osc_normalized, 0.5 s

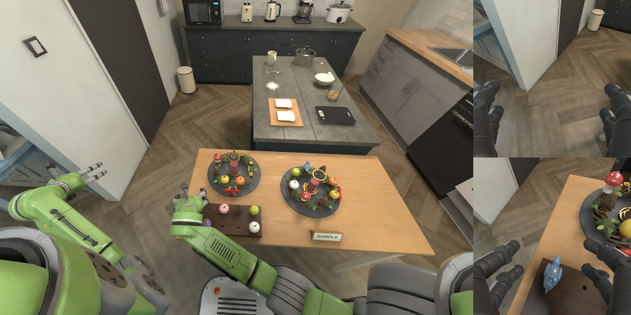R 425 210 942, 67 24 -71, 34 -94 0, 80, tips 18 -48 147, 18 48 147, -18 48 147, -18 -48 147. L 454 638 1029, 71 41 -57, 50 -87 0, 126, tips 18 74 147, 18 -74 147, -18 -74 147, -18 74 147. Base. Head 3 50. Camera 108 7 1600, 63 3 -77, 5 -100 0

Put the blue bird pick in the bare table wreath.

[-0.007, -0.004, -0.106, 0.000, 0.000, 0.000, -0.20, 0.000, 0.029, 0.000, 0.000, -0.018, 0.000, 0.000, -0.014, 0.000, 0.000, 0.015, 0.000, 0.000, 0.000, 0.000, 0.000, 0.000, 0.000, -1.00, 0.000, 0.000, 0.000, 0.000, 0.000, 0.000, 0.000, 0.000, 0.000, 0.000, 0.000, 0.000, 0.000, 0.000, 0.000, 0.000, 0.000]
